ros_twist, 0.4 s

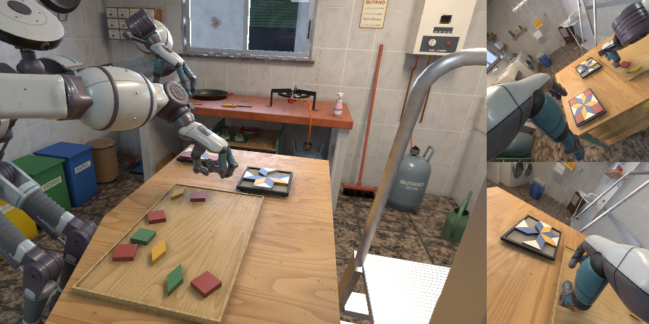R 805 -63 55, 6 0 -100, 98 -18 6, 20, tips 24 30 133, 25 86 136, 9 55 92. L 550 220 244, 0 0 -100, -100 0 0, 119, tips 22 14 152, 30 -130 154, 6 -130 154. Camera 1055 -839 445, -19 90 -38, 97 22 4

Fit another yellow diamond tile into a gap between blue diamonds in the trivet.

right_twist: {linear: {x: -0.128, y: -0.074, z: -0.007}, angular: {x: 0.00, y: 0.00, z: -0.69}}
right_gripper: {position: 0.020}
right_thumb: {thumb_x: 0.000, thumb_y: 0.000, thumb_z: 0.000}
right_index: {index_x: 0.000, index_y: 0.000, index_z: 0.000}
right_middle: {middle_x: 0.000, middle_y: 0.000, middle_z: 0.000}
left_twist: {linear: {x: 0.000, y: 0.000, z: 0.000}, angular: {x: 0.00, y: 0.00, z: 0.00}}
left_gripper: {position: 0.119}
left_thumb: {thumb_x: 0.000, thumb_y: 0.000, thumb_z: 0.000}
left_index: {index_x: 0.000, index_y: 0.000, index_z: 0.000}
left_middle: {middle_x: 0.000, middle_y: 0.000, middle_z: 0.000}
